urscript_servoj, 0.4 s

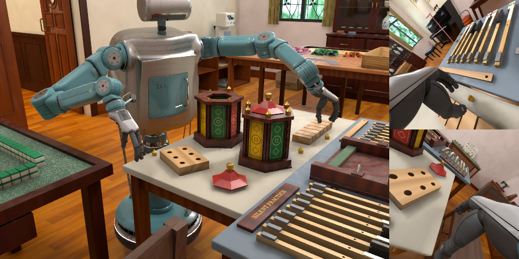R joints 20 63 -5 130 48 -80 38, 474 -346 69, -1 0 -100, 100 0 -1, 96, tips 15 -12 123, 21 106 124, 4 106 125. L joints 112 28 -123 52 77 -79 101, 685 400 84, -1 0 -100, -27 -96 0, 42, tips 16 -18 124, 24 -75 125, 7 -76 125. Torso joints 199. Base. Camera 1496 -813 544, -77 54 -34, 58 81 -1
servoj([0.3569, 1.1066, -0.0861, 2.2646, 0.8400, -1.3926, 0.6556]) # right
rq_move(0) # right
set_thumb([0.015, -0.012, 0.123]) # right
set_index([0.021, 0.106, 0.124]) # right
set_middle([0.004, 0.106, 0.125]) # right
servoj([1.9618, 0.4858, -2.1419, 0.8991, 1.3456, -1.3757, 1.7687]) # left
rq_move(143) # left
set_thumb([0.016, -0.018, 0.124]) # left
set_index([0.024, -0.075, 0.125]) # left
set_middle([0.007, -0.076, 0.125]) # left
set_torso([0.199])
set_base([0.000, 0.000, 0.0000])

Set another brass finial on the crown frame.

servoj([0.3564, 1.1065, -0.0858, 2.2638, 0.8405, -1.3918, 0.6550]) # right
servoj([1.8472, 0.4267, -2.1192, 0.7301, 1.3380, -1.3092, 1.7343]) # left
set_thumb([0.015, -0.018, 0.124]) # left
